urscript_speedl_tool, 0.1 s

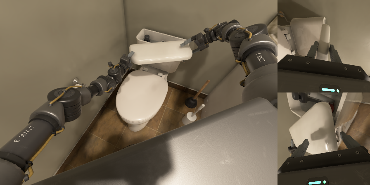R 333 537 691, -66 73 19, 75 66 11, 106. L -46 539 623, 42 11 90, 20 -98 3, 39. Camera 815, 0 85 53, 100 0 0

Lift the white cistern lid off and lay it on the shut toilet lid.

speedl(in_tool([0.000, 0.000, 0.000, 0.00, 0.00, 0.00]), a=5) # right
rq_move(9) # right
speedl(in_tool([0.000, 0.000, 0.000, 0.00, 0.00, 0.00]), a=5) # left
rq_move(186) # left
